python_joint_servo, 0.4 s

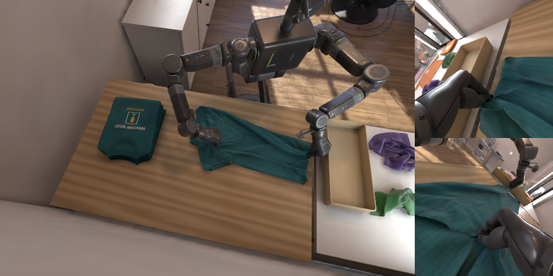R joints 82 90 -89 95 134 -69 -90, 367 -418 18, 2 12 -99, 17 98 12, 0, tips 15 39 125, 21 51 126, 2 47 125, -13 47 122, -27 49 109. L joints 103 16 -105 91 59 -82 101, 572 37 52, 0 0 -100, -94 -35 0, 0, tips 12 -48 123, 22 -47 125, 1 -51 127, -13 -47 122, -28 -49 110. Torso joints 209. Base. Camera 805 -544 1070, -39 8 -92, 22 97 -1
right.servo_j([1.425, 1.568, -1.556, 1.656, 2.347, -1.206, -1.564])
right.gripper.move(0.000)
right.move_thumb(0.015, 0.039, 0.125)
right.move_index(0.021, 0.051, 0.126)
right.move_middle(0.002, 0.047, 0.125)
right.move_ring(-0.013, 0.047, 0.122)
right.move_little(-0.027, 0.049, 0.109)
left.servo_j([1.806, 0.278, -1.824, 1.589, 1.022, -1.432, 1.762])
left.gripper.move(0.000)
left.move_thumb(0.012, -0.048, 0.123)
left.move_index(0.022, -0.047, 0.125)
left.move_middle(0.001, -0.051, 0.127)
left.move_ring(-0.013, -0.047, 0.122)
left.move_little(-0.028, -0.049, 0.110)
torso.move(0.209)
base.move(0.000, 0.000, 0.000)

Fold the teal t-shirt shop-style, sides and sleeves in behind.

right.servo_j([1.447, 1.588, -1.523, 1.686, 2.324, -1.233, -1.501])
right.move_thumb(0.020, 0.076, 0.105)
right.move_index(0.019, 0.028, 0.115)
right.move_middle(0.005, 0.037, 0.120)
left.servo_j([1.806, 0.279, -1.825, 1.590, 1.022, -1.432, 1.762])
left.move_thumb(0.020, -0.079, 0.105)
left.move_index(0.018, -0.028, 0.115)
left.move_middle(0.004, -0.039, 0.120)
left.move_little(-0.028, -0.049, 0.109)
base.move(0.000, 0.000, 0.001)
